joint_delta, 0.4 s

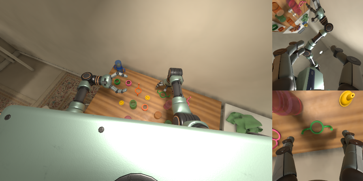R joints 18 -6 66 -6 -84 -64, 510 -186 95, 0 0 -100, 40 92 0, 126, tips 0 -75 146, 12 74 147, -12 74 147. L joints 2 16 78 105 -93 129, 422 118 296, 0 -100 0, 74 0 67, 71, tips 0 45 146, 12 -44 147, -12 -44 147. Torso joints 930. Base. Camera 115 9 874, 42 5 -91, 12 -99 0

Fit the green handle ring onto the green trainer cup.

R507504458504536503500 L500500500500500500501t500500500i500500500m500500500 B500500500
